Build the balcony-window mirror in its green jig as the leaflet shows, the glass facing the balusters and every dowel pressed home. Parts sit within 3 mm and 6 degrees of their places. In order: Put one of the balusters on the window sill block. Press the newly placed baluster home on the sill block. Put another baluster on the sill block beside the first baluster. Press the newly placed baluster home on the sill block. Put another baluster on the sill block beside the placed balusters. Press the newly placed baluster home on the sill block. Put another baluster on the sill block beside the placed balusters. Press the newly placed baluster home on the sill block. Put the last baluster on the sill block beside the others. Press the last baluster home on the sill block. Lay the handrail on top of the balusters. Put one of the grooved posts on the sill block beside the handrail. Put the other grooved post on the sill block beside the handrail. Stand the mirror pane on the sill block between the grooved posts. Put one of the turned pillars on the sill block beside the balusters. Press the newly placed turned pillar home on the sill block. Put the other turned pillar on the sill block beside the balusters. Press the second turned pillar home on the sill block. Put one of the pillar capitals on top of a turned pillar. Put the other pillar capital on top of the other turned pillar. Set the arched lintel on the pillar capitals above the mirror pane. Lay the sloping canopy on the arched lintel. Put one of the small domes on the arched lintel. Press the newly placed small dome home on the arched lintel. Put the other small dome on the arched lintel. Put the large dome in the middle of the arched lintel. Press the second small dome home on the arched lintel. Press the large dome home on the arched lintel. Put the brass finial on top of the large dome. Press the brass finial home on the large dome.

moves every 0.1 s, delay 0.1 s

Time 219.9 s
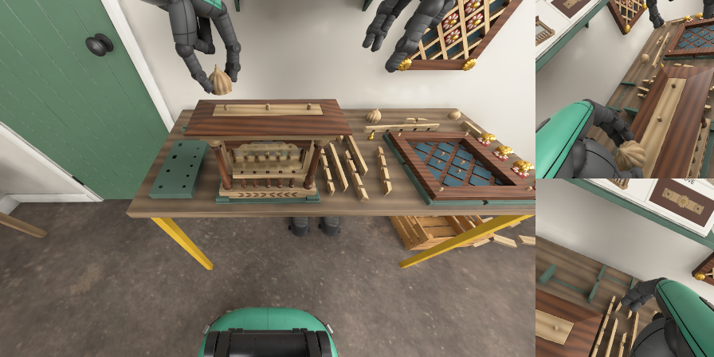C551 R542522328475597501510501599078t515501624i524593625m507593625r490540566l478539560e610528271 L479530328514599496436506424031t516478624i524432625m507431625r490457556l478458551e398538283 E500538

hold
hold
hold
hold
hold
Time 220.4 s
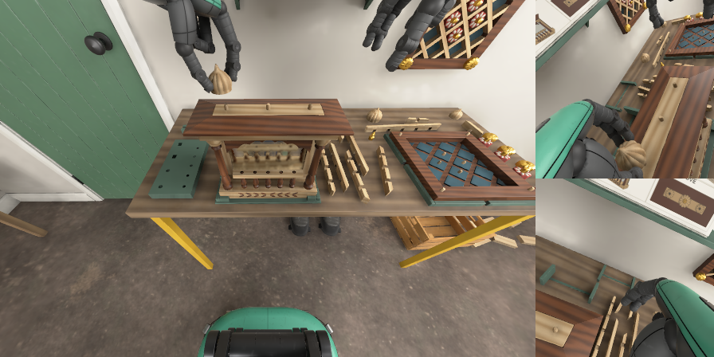C551 R542522328475597501510501599078t515501624i524593625m507593625r490540566l478539560e610528270 L479530328514599495436505424031t516478624i524432625m507431625r490457556l478458551e398537282 E500538

hold
hold
L500504499
L500509500
L500510501
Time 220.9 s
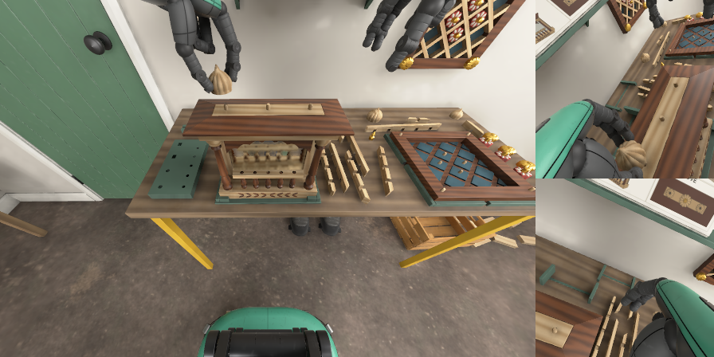C551 R542522328475597501510502599078t515501624i524593625m507593625r490540566l478539560e610528269 L479531328514599495436505424031t516478624i524432625m507431625r490457556l478458551e398538282 E500538

L501507501
L501504500
hold
hold
hold
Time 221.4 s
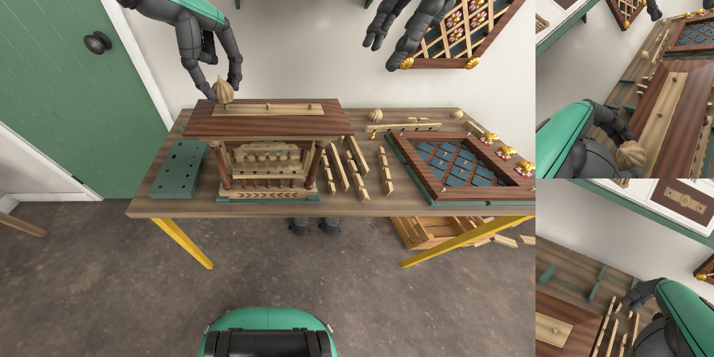C551 R542522328475597501510502599078t515501624i524593625m507593625r490540566l478539560e610528269 L479535328514599495436505424031t516478624i524432625m507431625r490457556l478458551e397540281 E500538

Lt500486497i500506499m499507498
L501501499499500499500
L502503499
L501505499
L500505499
L500505500
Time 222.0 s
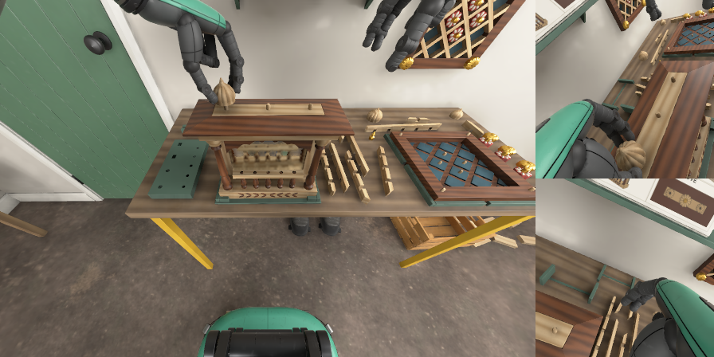C551 R542522328475597501510502599078t515501624i524593625m507593625r490540566l478539560e610528269 L480536328515599494436505424031t515477624i524433625m506431625r490457556l478458551e397540280 E500538

L500505500
L500506500
L500505500
hold
hold
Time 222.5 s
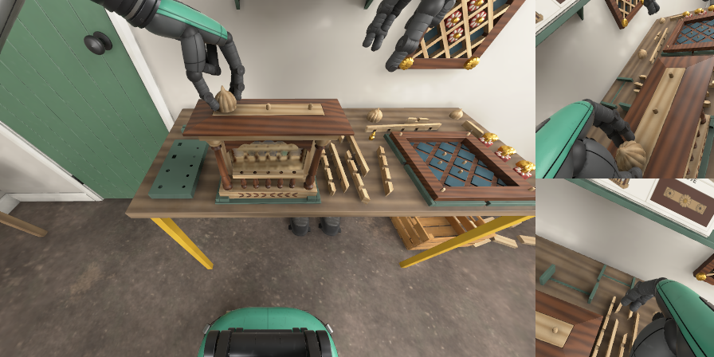C551 R542522328475597501510502599078t515501624i524593625m507593625r490540566l478539560e610528269 L480539328515599494436505424031t515478624i524433625m506431625r490457556l478458551e397542280 E500538

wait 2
Lt501493499i499503499m500504499
L499500500500498500500t500501500i500501500m500501500
Li500499500m500499500
Lt500501500i500498500m500498500
Lt500501500i500497500m500497500
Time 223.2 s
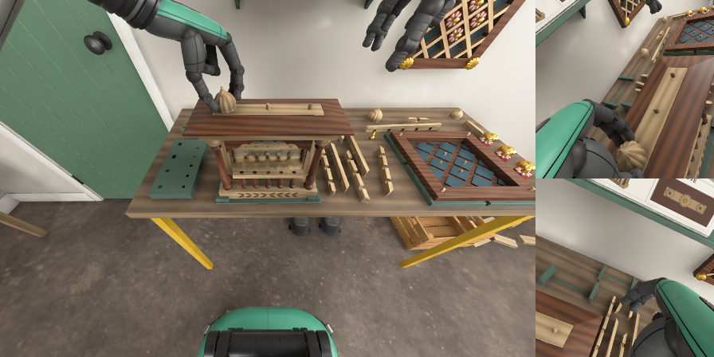C551 R542522328475597501510502599078t515501624i524593625m507593625r490540566l478539560e610528269 L480539328515599495437505422033t515480624i524432625m506430625r490457556l478458551e396542279 E500538

Lt500502500i500497500m500497500
L500498500t500504500i500497500m500496500
L501496499500501500500t500502500i500495500r500502502l500501501
L501494499500502500500t500496500i499503500m500503500r500502510l501503509
L500496500500502500500t500494500i499506500m500505500r500502510
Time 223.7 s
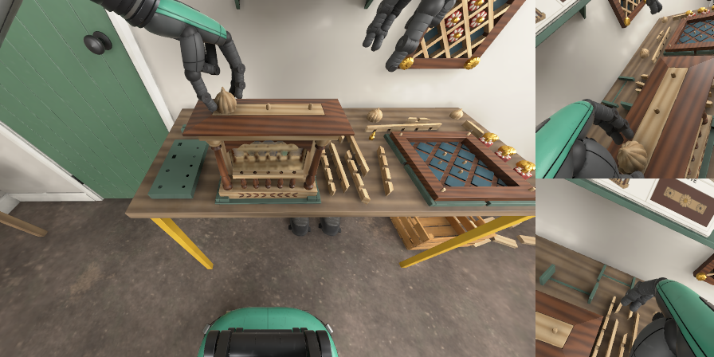C551 R542522328475597501510502599078t515501624i524593625m507593625r490540566l478539560e610528269 L480538328515599494437505423041t515483624i524427625m506425625r490458556l478458551e397541280 E500538

L500500500t500494500m500505500
Lt500495500i500506500m500505500
Lt499500500i500505500m500505500
L500500500t500499500i500501500m500501500
Lt501485497i499506498m500506498r500500499l500500499
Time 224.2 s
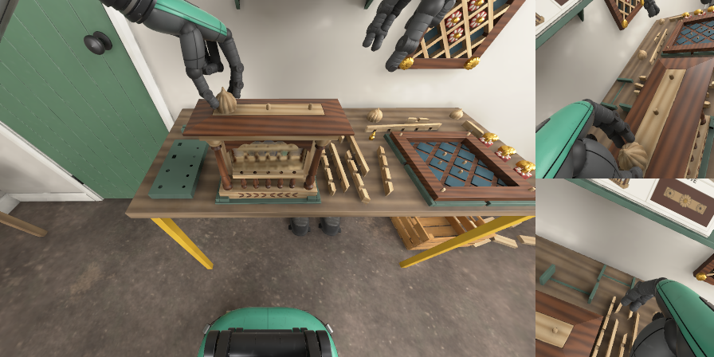C551 R542522328475597501510502599078t515501624i524593625m507593625r490540566l478539560e610528269 L480538328515599494435505424030t515478625i524434626m506432626r490460566l479461560e397541280 E500538

L500502500t503470491i498512496m500512495r500500497l500500497
L500504500t504460484i498518493m500518492l501500497
L500507500t504462484r500500497
L500509500t503465486r500500497l501499498
L500511500t502471490i497514496m499516494l500500498
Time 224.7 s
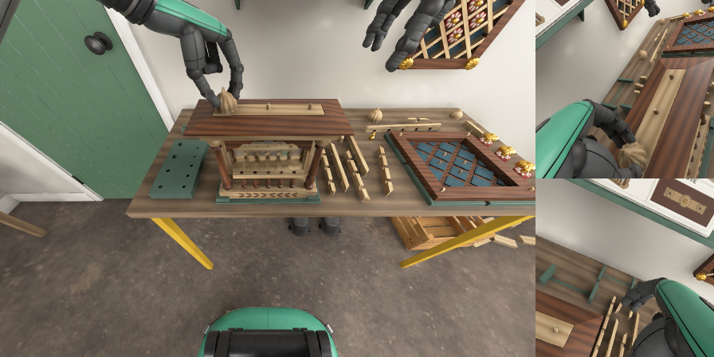C551 R542522328475597501510502599078t515501624i524593625m507593625r490540566l478539560e610528270 L480538328515599495435506424025t516474624i525436625m507432625r490460563l479461557e397542280 E500538

L500513501t501477493i497512497m499514495r500500497l500500498
L501515501t501482495i498509498m499510497r500499498l500500498
L500500501500500500500
L500500501499500501500
R500500502 L500502501499500500500r499499500l500499500
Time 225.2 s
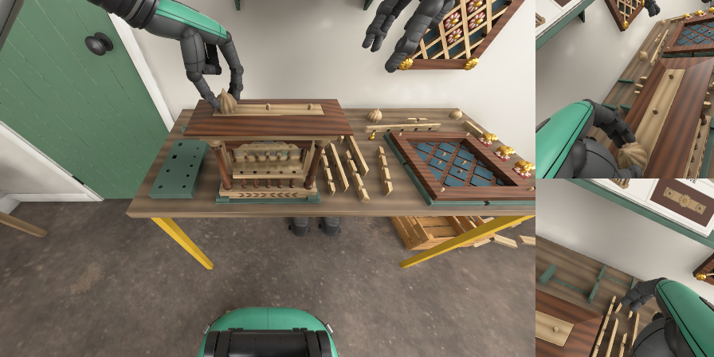C551 R542522328475597501510502599078t515501624i524593625m507593625r490540566l478539560e610528270 L480537328515599495435506424023t516473624i524437625m506433625r491459559l479460554e397542280 E500538

L500503501t500489498i499505499m500506498
Lt499495499i499502499m500504499r500500501l500500501
Lr500500502l500501502
L500500501
hold
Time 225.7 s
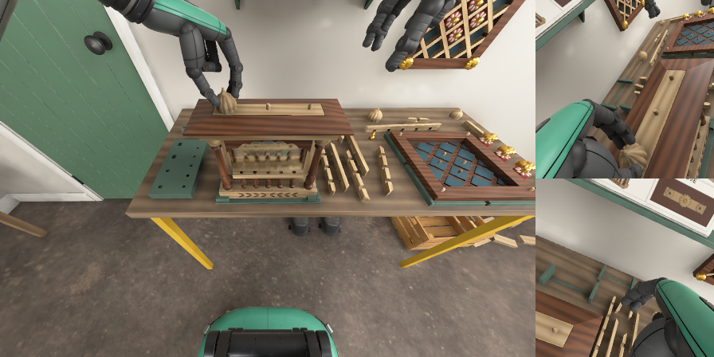C551 R542522328475597501510502599078t515501624i524593625m507593625r490540566l478539560e610528270 L480537328515599495435506424024t516474624i524437625m506433625r490459560l478460555e397542280 E500538

Lt499493499m500503499r500500502l501500501
Li500502500
L500500500
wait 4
L500502500500499500500t500497500i500501500m500501500
L500504500500498500500t500501500i500499500m500499500
L500504500499498501500
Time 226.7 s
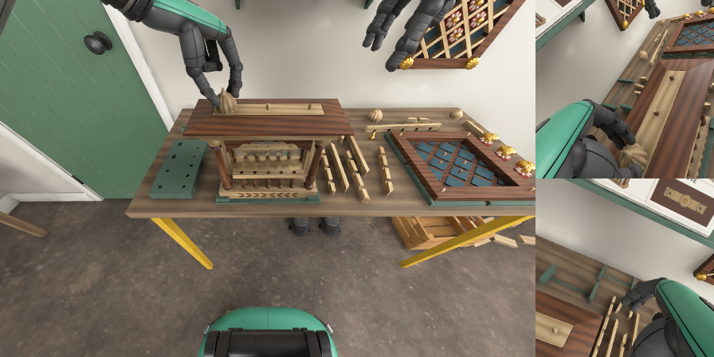C551 R542522328475597501510502599078t515501624i524593625m507593625r490540566l478539560e610528270 L480537328515599495436506423024t516474624i524437625m506433625r490459563l479460556e397541280 E500538

Lt500502500i500498500m500498500
Lt500502500i500498500m500498500
L500502500500500500500t500503500i500497500m500497500
Lt499508500i500487500m500491500r500500501l500500501
Lt499514499i500481499m500488500r500500502l500500502
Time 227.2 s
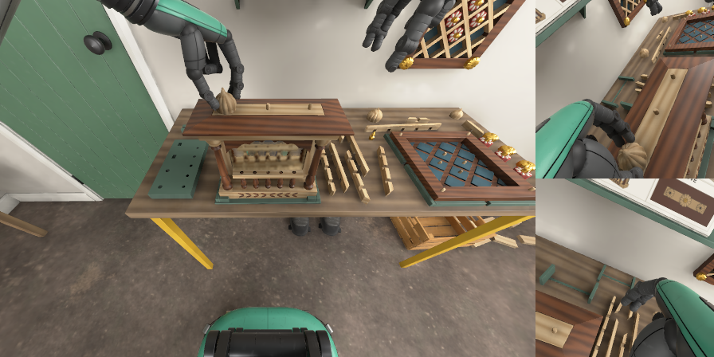C551 R542522328475597501510502599078t515501624i524593625m507593625r490540566l478539560e610528269 L480538328515599494437505422032t516478625i524433625m506430625r490459563l479460556e397541280 E500538

Lt499510500i499487500m500491500
Lt500503500i499496500r500500502l500500502
Li500501500
L495496500r500501501
L487489500
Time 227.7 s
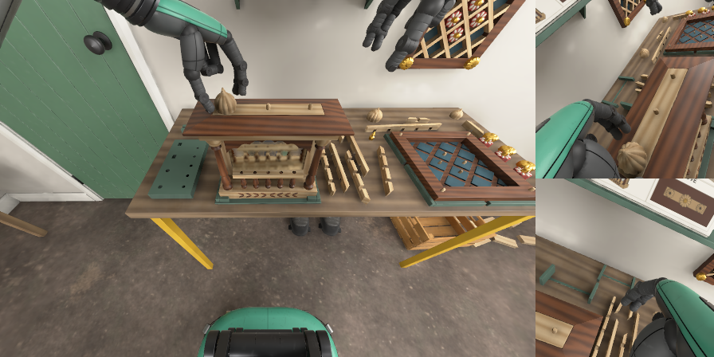C551 R542522328475597501510502599078t515501624i524593625m507593625r490540566l478539560e610528269 L480538328515599494437505422055t515488624i524418625m507419625r490459565l478460559e397542280 E500538

L478481500
L471475500
L470474499
L473477499
L479483500
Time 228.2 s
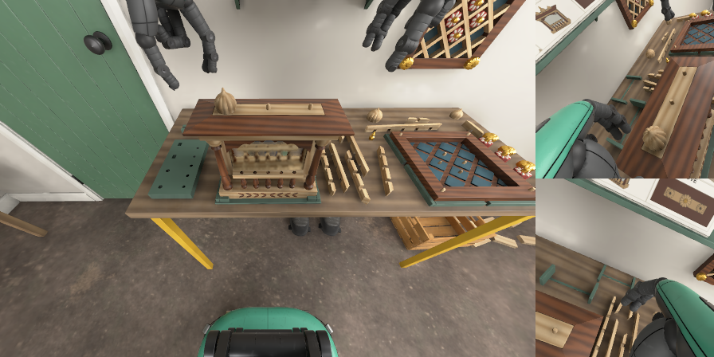C551 R542522328475597501510502599078t515501624i524593625m507593625r490540566l478539560e610528269 L467527328515599495437505422054t515488624i524418625m507419625r490460566l479460559e393538277 E500538

L485488500
L492493500
hold
hold
hold
B500498500
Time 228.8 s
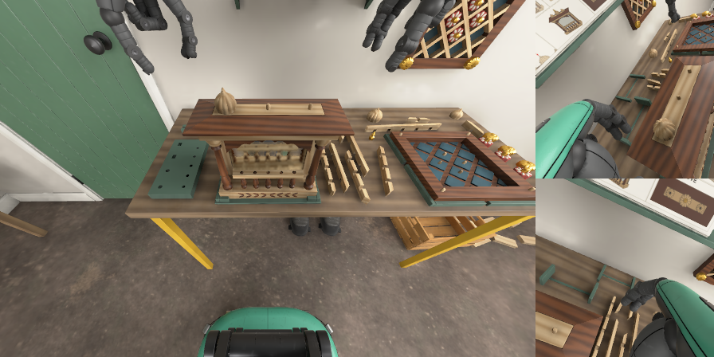C551 R542522328475597501510502599078t515501624i524593625m507593625r490540566l478539560e610528269 L462523328515599494437505422054t515488624i524418625m507419625r490460566l479460559e391536276 E500538

B501494500
B502487500
B503480500
B503473500
B504467500
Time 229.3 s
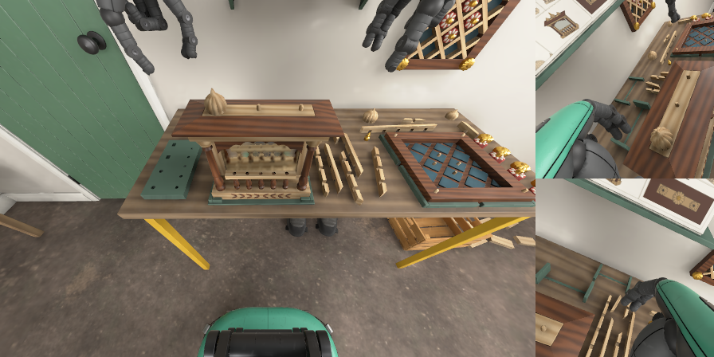C551 R542522328475597501510502599078t515501624i524593625m507593625r490540566l478539560e609528269 L462523328515599494437505422054t515488624i524418625m507419625r490460566l479460559e391536276 E500538

B505461500
B506455500
B507450501
B508445501
B508440500
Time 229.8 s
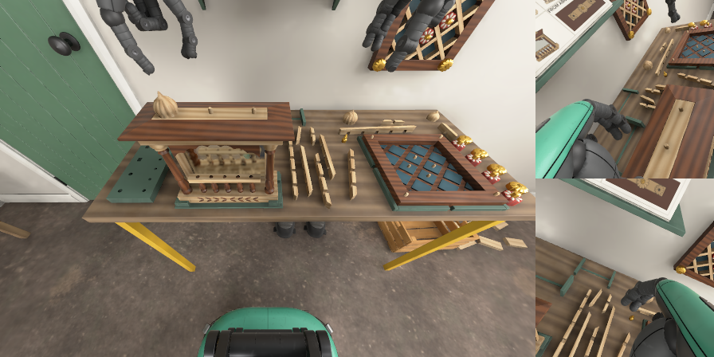C551 R542522328475597501510502599078t515501624i524593625m507593625r490540566l478539560e611528269 L462523328515599494437505422054t515488624i524418625m507419625r490460566l479460559e392536276 E500538

B508436500
B509433500
B509431500
B509428500
B510426501
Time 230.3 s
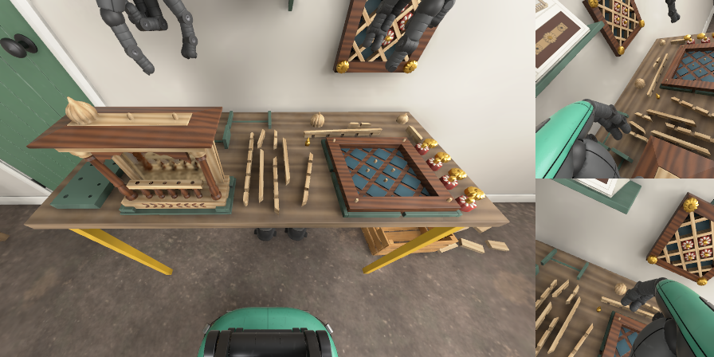C551 R542522328475597501510502599078t515501624i524593625m507593625r490540566l478539560e611528269 L462523328515599494437505422054t515488624i524418625m507419625r490460566l479460559e392536276 E500538

B510425501
B510426500
B510426500
B510426500
B509428500
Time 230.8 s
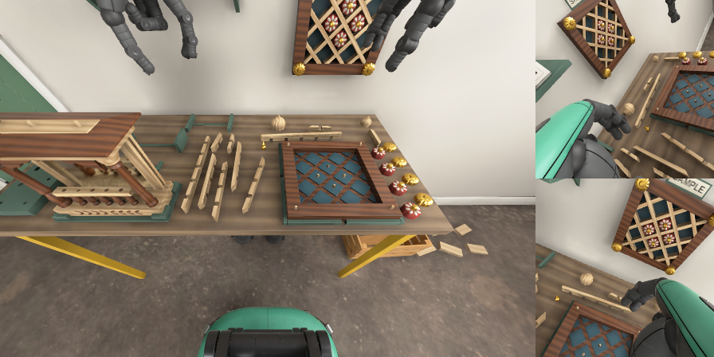C551 R542522328475597501510502599078t515501624i524593625m507593625r490540566l478539560e607528269 L462523328515599494437505422054t515488624i524418625m507419625r490460566l479460559e388536275 E500538

B509430500
B509433500
B509436501
B508441501
B507445500
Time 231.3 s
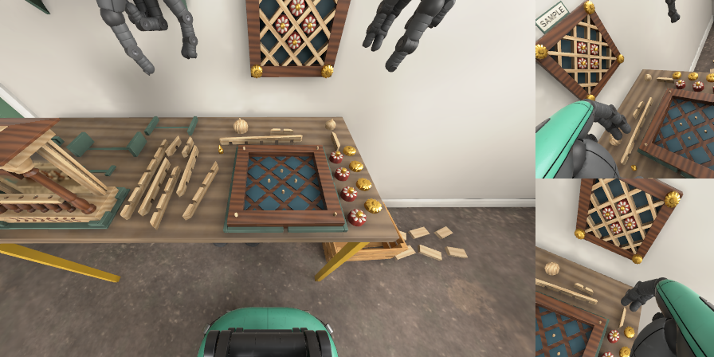C551 R542522328475597501510502599078t515501624i524593625m507593625r490540566l478539560e607528269 L462523328514599494437505422054t515488624i524418625m507419625r490460566l479460559e388536275 E500538

B507450500
B506455500
B505461500
B504467500
B504473500
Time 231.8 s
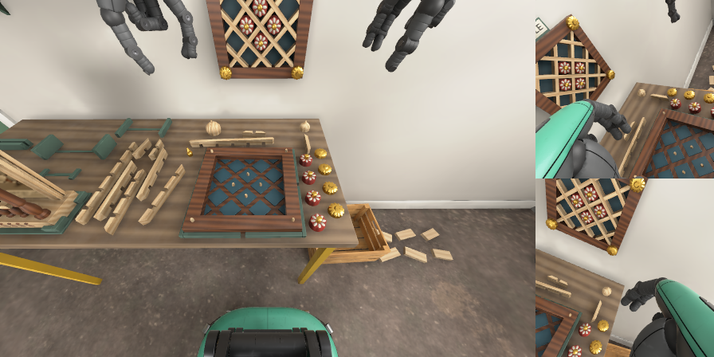C551 R542522328475597501510502599078t515501624i524593625m507593625r490540566l478539560e610528269 L462523328514599494437505422054t515488624i524418625m507419625r490460566l479460559e391536276 E500538

B503479500
B502486500
hold
hold
hold
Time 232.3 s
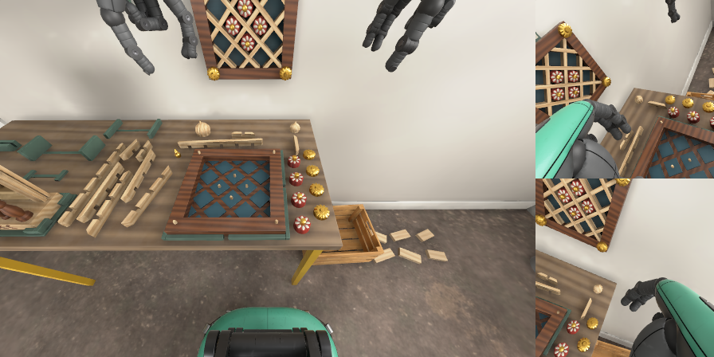C551 R542522328474597501510502599078t515501624i524593625m507593625r490540566l478539560e610528269 L462523328514599494437505422054t515488624i524418625m507419625r490460566l479460559e391536276 E500538

hold
hold
R500508508t500502500i500498500m500498500 L499507507500499500500t500501500i500499500m500499500
R496517517501499499500t500508500i500492500m500493500 L494516516500498500500t500507500i500493500m500493500
R492527527t500511500i500494500m500488500 L489526526500496500500t500509500i500492500m500491500
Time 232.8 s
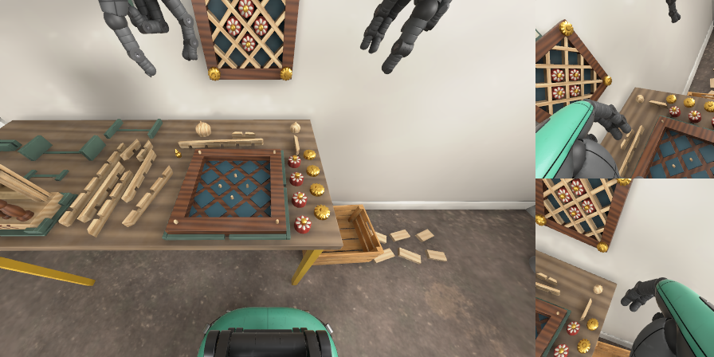C551 R542524330475597501510502599075t515502624i524592625m507592625r490540566l478539560e610528270 L461525330515599494438505422056t515488624i524418625m507418625r490460566l479460559e391536276 E500538

R491533534501499498500t500506500i500494500m500495500 L488531532500495500500
R492536538501499498500t500505500i500495500m500495500 L488535535500495500500i500497500
R492537538501499498500t500505500 L488535536501495501500
R492537537502499498500t501517499i499491500m500491499r500501498l501500498 L487535536501495501500
R492537537502499499500t500503500i500497500m500498500r499500500l501500500 L487535535501494500500
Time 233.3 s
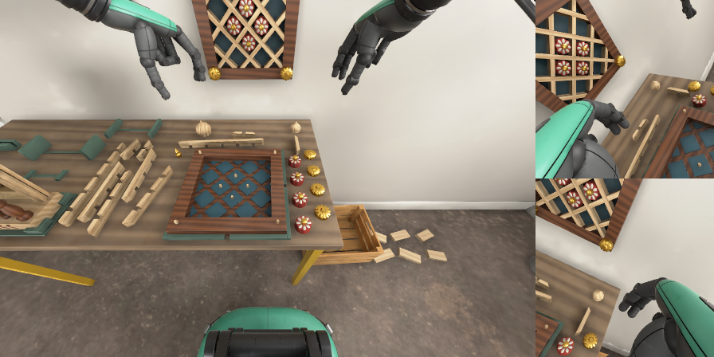C551 R538542348478598501507501600054t515513624i524582625m507582625r490540566l478539560e606534275 L455542347514599495445504417072t515497624i524410625m507410625r490460566l479460559e392543275 E500538

R491537538502499499500t500496500i500501500m500501500r500500501 L487535535501494500500
R491537538502499498500m500503501r500500501 L487536536501495500500
R492537538502499498500 L488535536501495500500
R492538538502499498500 L488535536501495501500
R492537538502499498500 L487534536501494501500
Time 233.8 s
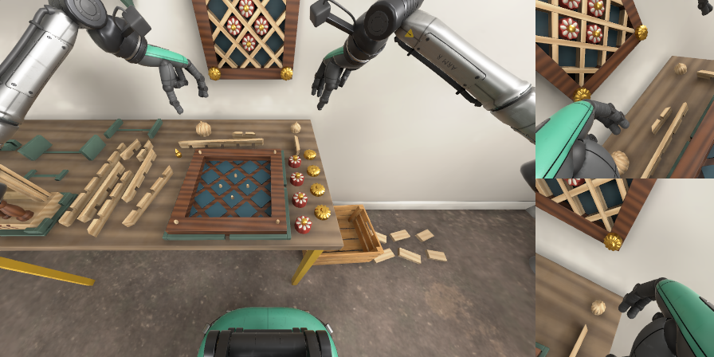C551 R534564370482598502505498600054t515513624i523581625m507581625r490540566l479539560e595542283 L448562368515599497453504412072t515497624i524410625m507410625r490460566l479460559e397549279 E500538

R491537538502499499500 L487534536501494500500
R491537538502499499500 L488535535501495500500e516503511
R492535537503499498500 L488533534501495501500
R493530532503499498500 L489527530502495501500
R494525526 L492522524502496501500
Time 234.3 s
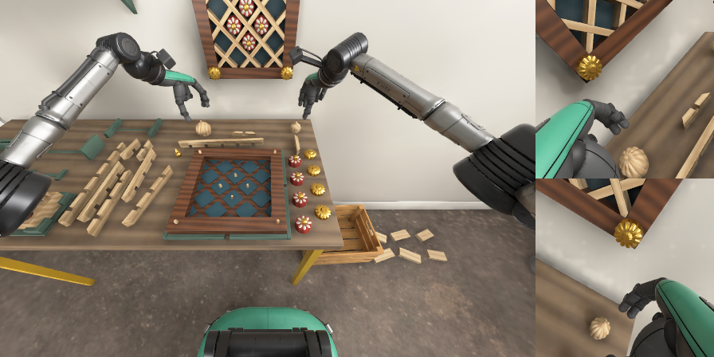C551 R530581388485599504502496600054t515512624i523581625m507581625r490540566l479539560e583546289 L442579385515599498461504408072t515497624i524410625m507410625r490460566l479460559e405550284 E500538

R496518519 L495516517501497500500
R498512513501500499500 L496509512501498500500
R499505506 L498503507
L500501502
R500499500
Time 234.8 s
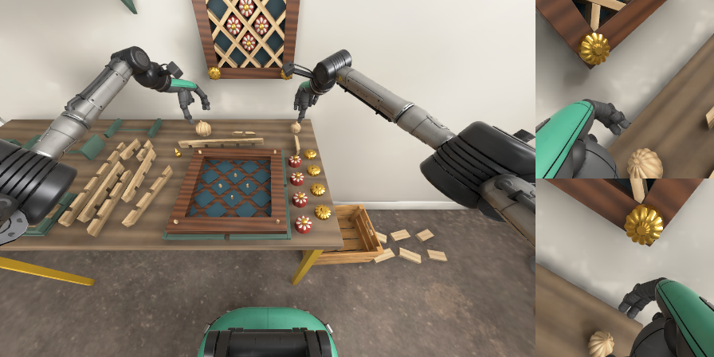C551 R528589395486599505501495600054t515512624i523581625m507581625r490540566l479539560e573547292 L440585392515599500464505407072t515497624i524410625m507410625r490460566l479460559e412550288 E500538

hold
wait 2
L500499500
R499504499 L499504500
R497513498 L498512500500499500500
R496521498 L498520500500499499500
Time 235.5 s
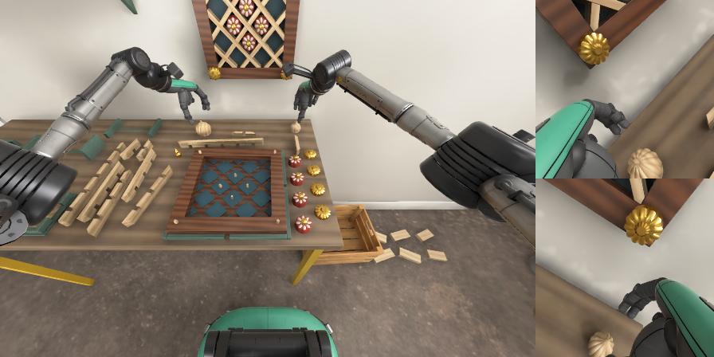C551 R528589396486599505501495600054t515512624i523581625m507581625r490540566l479539560e573547292 L439586392515599500464505407072t515497624i524410625m507410625r490460566l479460559e412550288 E500538

R498524499 L499523501
R499522499 L500522500
R500518499 L500517500
R500512499t500506500i500495500m500495500 L500512499t500495500i500506500m500505500
R500506500501499500500 L500506499
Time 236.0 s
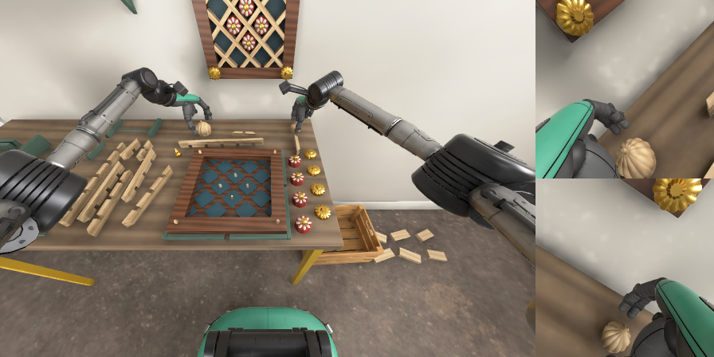C551 R527600395486599505501495600054t515512624i523581625m507581625r490540566l479539560e571551291 L439597392516599500465505406072t515497624i524410625m507410625r490460566l479460559e414554287 E500538

Rt500506500i500495500m500495500 L500502500t500495500i500506500m500505500
R501500500500500500500t500504500i500496500m500495500 Lt500496500i500506500m500505500
Rt500504500i500496500m500495500 Lt500496500i500505500m500505500
Ri500496500m500495500 Lt500496500i500505500m500505500
Rt500504500i500496500m500495500 Lt500496500i500505500m500505500
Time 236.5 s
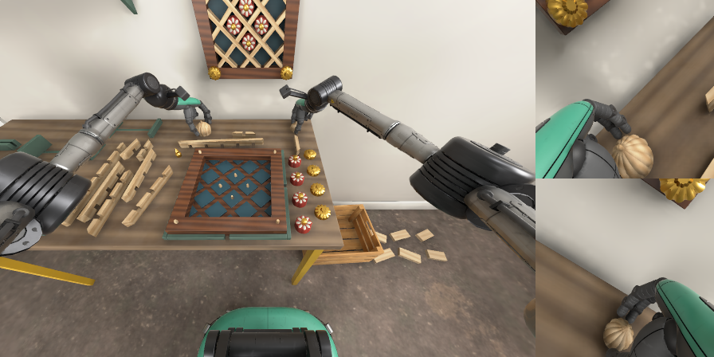C551 R527602395486599505501495600038t515520624i523574625m507573625r490540566l479539560e571552291 L439599392516599500465506406056t515490624i524419625m507418625r490460566l479460559e414555287 E500538

Rt500504500i500496500m500499500 Lt500496500i500505500m500505500
Rt500499500i500496500 Lt500496500i500505500m500505500
Rt500501500i500501500m500498499 Lt500501500i499500500m500502500
Rt500507499i500498500m500495499r500500499l500500499 Lt500494500i499502500m500502499
Rt501514497i500496499m500493498r500500497l500500497 Lt500487498i499504499m500505498r500500497l500500498
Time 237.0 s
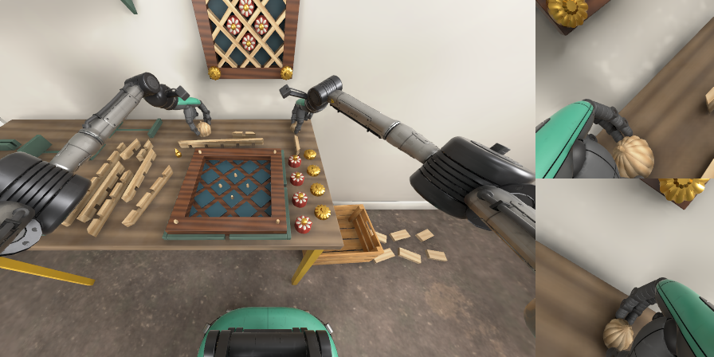C551 R527602395486599505501495600035t515520625i524570625m507571626r490540566l479539560e571552291 L439598392516599500465506406049t515487625i524424625m506423626r490460566l479460559e414555287 E500538

Rt501518496i499493498m499492497 Lt501482498i500507499m500507498l501500497
R500493499t501516496r500500497l501500497 L500493500t501484498i500507499r500500497
R500482499t501516496i499493498m499491497r500500497 L500482499t501484498i499509499m500509498r500500497l501499498
R500468494500499500500l501501498 L502468495r500500497l500500498
R498457485500497500500r500500497l500500498 L505458486r500500497l500500498
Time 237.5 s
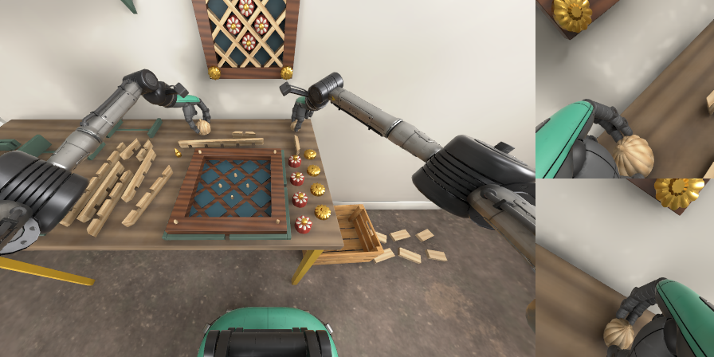C551 R527599395486599505501495600031t516523624i523569625m506570625r490540562l479540556e572551291 L439595392516599500465506406046t515485624i524425625m507424625r490460562l479460556e413554287 E500538

R497454474500494500500 L507454476e474492487
R497456466500492500500r500501497l500500498 L509456468t501483497r500499497l500499498e471493483
R497459462500492500500 L510459464e473494483
R496461461499492500500 L511461463e477494485
R496461460499491500500t500516497i499493499r499501498l500501498 L511461463r499499498l500499498e481492487
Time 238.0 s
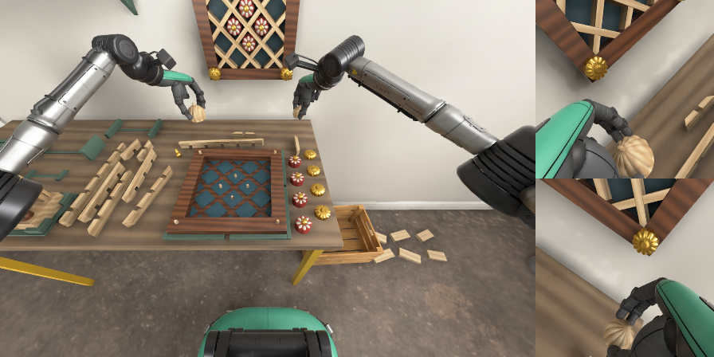C551 R526575380486599505490494599031t516523624i523569625m506570625r490541558l479540553e588544287 L443571378515599501466506406045t515485624i523425625m507424625r490459558l478459553e398550279 E500538

R496460460499491500500e519492490 L511460463e484490488
R496460460499491500500 L512460462
R496461460499491500500t501516496r500502499l500501499 L512460462r500498499
R496460461499491500500 L511460463
R496460461499491500500 L511459464
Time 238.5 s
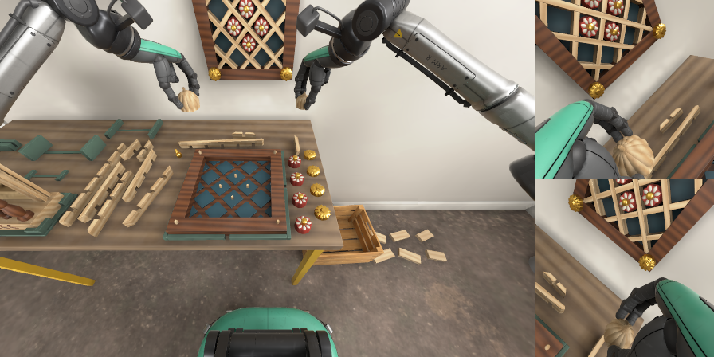C551 R524557361485599503476494597031t515523625i523569625m506570625r490542556l478541551e596541282 L448553361515599501466506406045t515485624i523425625m507424625r490458556l478458551e392546274 E500538

R495460461499491500500 L511459463
R495460460499491500500 L511459463
R496460460499491500500 L511460463
R496461461499491500500 L511460464
R496464464499492500500 L510463466498501500500e502481504
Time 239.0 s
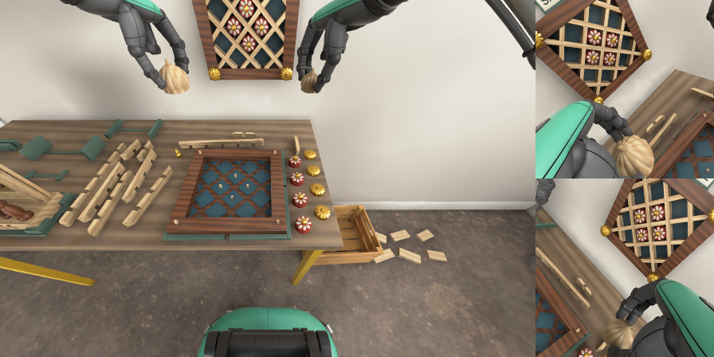C551 R521536341485599500462494592031t515523624i523569625m506570625r490543556l478542550e600533280 L453532341515599501466506406045t515485624i523425625m507424625r490457556l478458551e389540273 E500538

R497468469499493500500 L509468471e502482504
R497480477499494500500 L507480478
R498496486 L504496487
R499504493 L502504494
R500504497500499500500 L501504498
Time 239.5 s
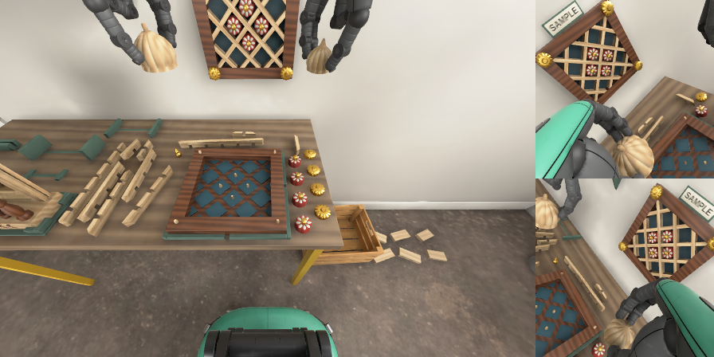C551 R519524326485599498452494587031t515523624i523569625m506570625r490543556l478542550e601528279 L457520328515599500465505407045t515485624i523425625m507424625r490457556l478458551e389533274 E500538

R500500499500499500500
hold
hold
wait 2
B500502500
B499507500
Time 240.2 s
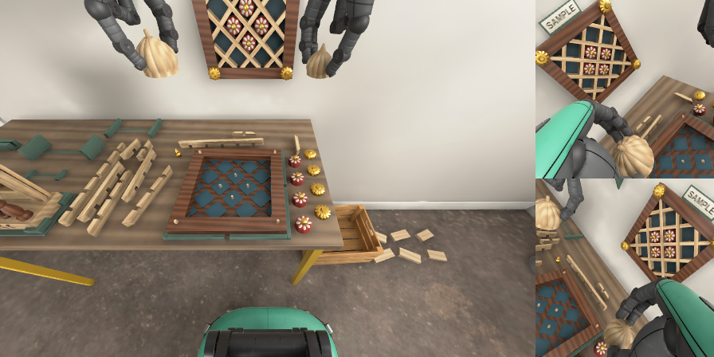C551 R519525326485599498451495587031t515523624i523569625m506570625r490543556l478542550e602529278 L458521327515599499465505407045t515485624i523425625m507424625r490457556l478458551e389533273 E500538

B498513500
B498518500
B497522500
B497527499
B496532499
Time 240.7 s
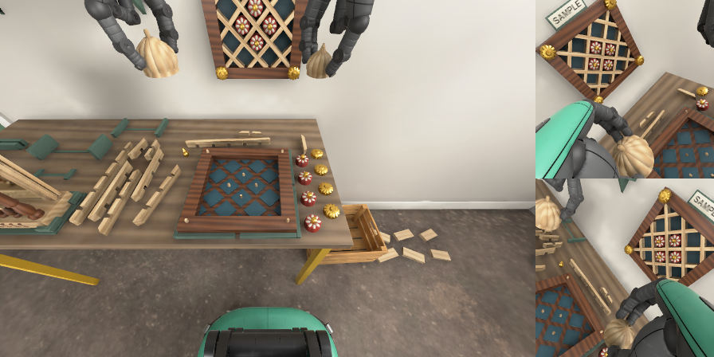C551 R519525326485599498451495587031t515523624i523569625m506570625r490543556l478542550e602529278 L458521327515599499465505407045t515485624i523425625m507424625r490457556l478458551e389533273 E500538

B496537499
B495541500
B494545500
B494548499
B494552499
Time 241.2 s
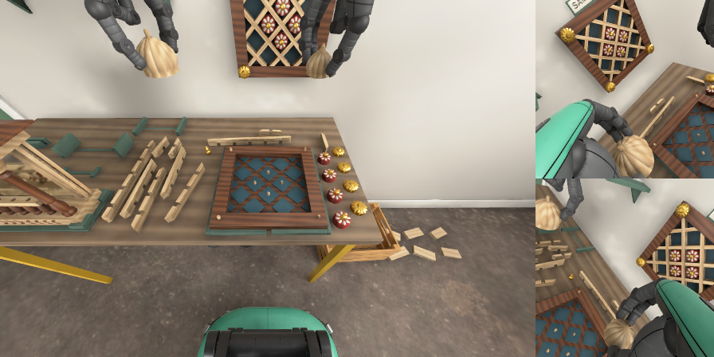C551 R519525326485599498451495587031t515523624i523569625m506570625r490543556l478542550e599529278 L458521327515599499465505407045t515485624i523425625m507424625r490457556l478458551e386533273 E500538

B493555499
B493558499
B493560499
Li500509499m499508499 B492562499
B492563499
